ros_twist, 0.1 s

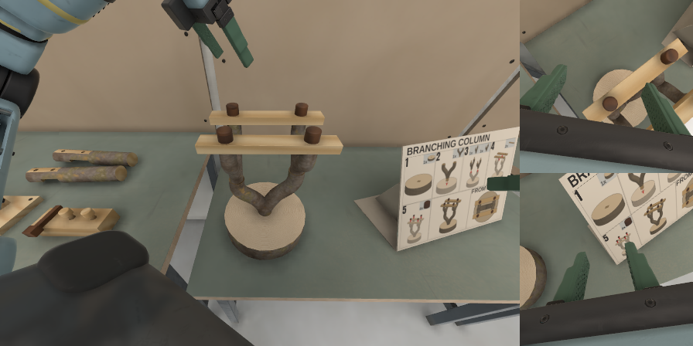R 556 -211 318, 66 20 -73, 29 -96 1, 44. L 541 287 451, 56 -17 -81, -33 -94 -3, 90. Base. Head 29 42. Camera 215 41 503, 65 36 -67, 48 -87 0

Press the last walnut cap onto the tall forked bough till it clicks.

right_twist: {linear: {x: 0.000, y: 0.000, z: 0.000}, angular: {x: 0.00, y: 0.00, z: 0.00}}
right_gripper: {position: 0.044}
left_twist: {linear: {x: 0.041, y: 0.013, z: 0.061}, angular: {x: -0.14, y: -0.26, z: 0.59}}
left_gripper: {position: 0.090}
cmd_vel: {linear: {x: 0.000, y: 0.000}, angular: {z: 0.00}}
head: {pan: 0.00, tilt: 0.00}
